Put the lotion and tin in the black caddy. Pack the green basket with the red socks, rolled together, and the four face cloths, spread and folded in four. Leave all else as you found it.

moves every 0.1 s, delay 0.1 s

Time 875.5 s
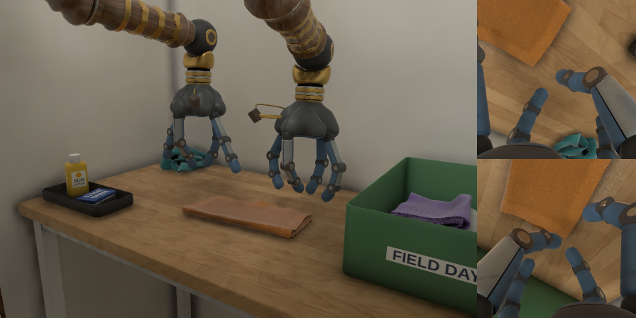C514 R532569453493599490574512566018t500496674i559500679m500534681r435500679e499460370 L473561481496600494431493428025t500512679i629500671m500468680r384500677e408462411

R495494499502507498500m500503500 L477483503503500498500m500498500
R495495498502507498500m500503500 L477483502503500498500m500498500
R496495499502507498500 L477483500502501498500m500498500
R496494499502508498500m500503500 L477483499m500498500
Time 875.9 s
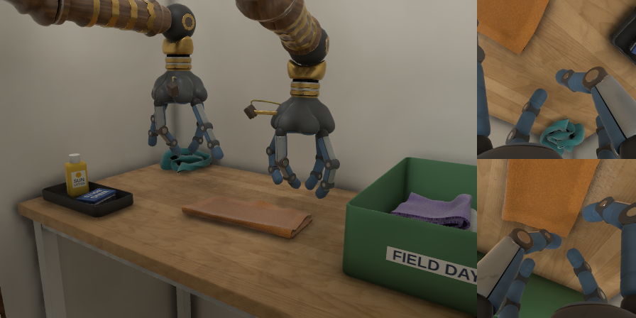C514 R530567453495600494581508558022t500496674i559500679m500537681r435500679e496462365 L463553483500600499431499427027t500512679i629500671m500465680r384500677e393465408

R496494499502508498500m500503499 L477484497500502500500m500498500
R496495499502507498500 L477484497m500498500
R496495499502506498500m500503499 L478484497499502500500m500498500
R496496498502506499500 L480486497499502500500
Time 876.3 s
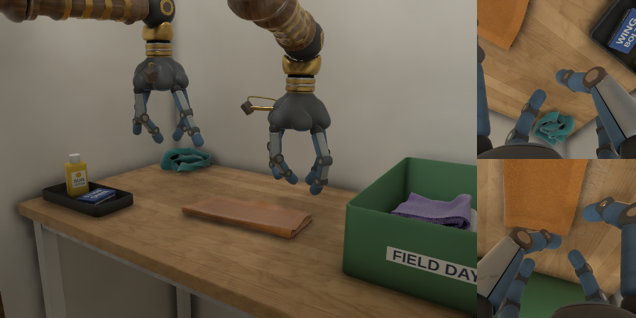C514 R529564453498600497588503548025t500496674i559500679m500540680r435500679e494463362 L454546482501600500430501429029t500512679i629500671m500463680r384500677e381466407

R497496499502505499500m500503499 L484488497m500498499
R498497499501504499500m500503499 L489491498500501500500
R498498498501502499500 L493495498
Lm500498499
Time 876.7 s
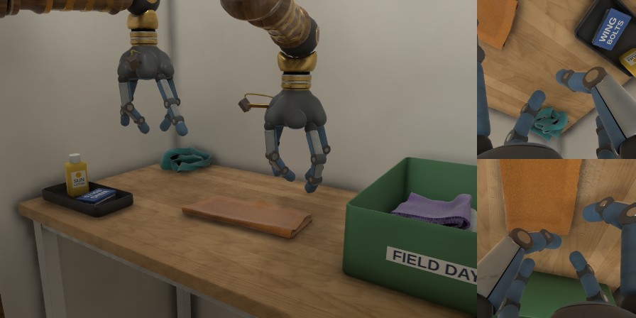C514 R527563453499600500591501541028t500496674i559500679m500543679r435500679e492464359 L447541482501600500428501431031t500512679i629500671m500461679r384500677e374466406

R500500499500500500500
hold
Lm500498499
Lm500498500
